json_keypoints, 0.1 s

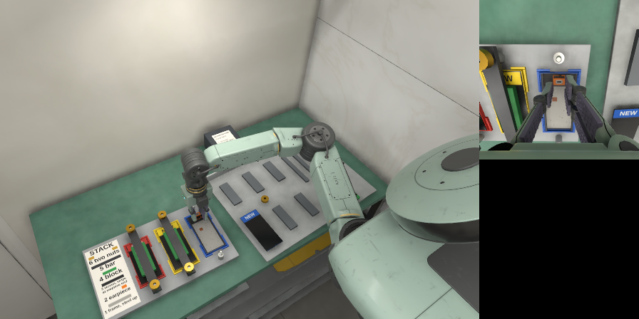R 665 211 47, 0 0 -100, -4 -100 0, 20. Base. Camera 62 479 1021, 56 -39 -73, -53 -84 4
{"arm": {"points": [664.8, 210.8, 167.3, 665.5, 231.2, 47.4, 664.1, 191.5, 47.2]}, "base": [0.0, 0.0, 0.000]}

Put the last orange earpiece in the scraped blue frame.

{"arm": {"points": [664.8, 210.6, 156.3, 665.6, 230.4, 36.4, 664.0, 192.3, 36.2]}, "base": [0.0, -0.1, 0.000]}
